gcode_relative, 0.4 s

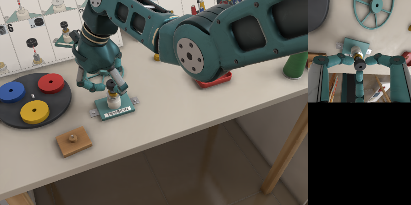R 554 157 76, -4 -23 -97, -19 -95 23, 32, tips 0 -25 136, 21 12 136, -21 12 136. Camera -4 287 648, 61 -27 -74, -38 -92 1

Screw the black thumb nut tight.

G91 G1 X2.3 Y1.2 Z-0.2 A-0.1 B0.1 C48.8 S33.3
M100 (index) 1.1 0.2 0.9
